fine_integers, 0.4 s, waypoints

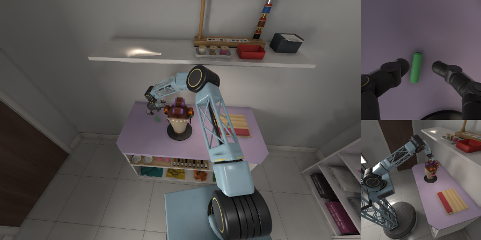R 907 279 86, 31 4 -95, 47 -88 12, 35, tips 0 -30 176, 30 124 157, 0 28 178, -30 125 157. Base. Camera 18 191 938, 66 -10 -74, -15 -99 0
90699,27907,8558,29622,7677,4859,3486,0,-3028,17580,3034,12440,15716,0,2788,17803,-3034,12453,15703,0,0,0

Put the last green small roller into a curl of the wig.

91522,27921,3332,31155,5784,4084,3493,0,-3035,17573,3034,12373,15735,0,2794,17798,-3034,12454,15702,5,0,-3
